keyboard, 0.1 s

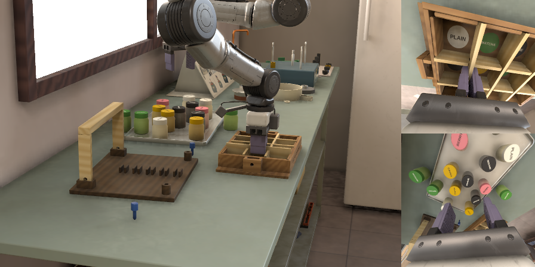R -55 340 2003, 0 100 0, 86 0 51, 59. L 158 493 1651, 0 100 0, 26 0 97, 5. Base. Camera 539, 0 27 96, 100 -2 0

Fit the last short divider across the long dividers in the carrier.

L> f2 x5
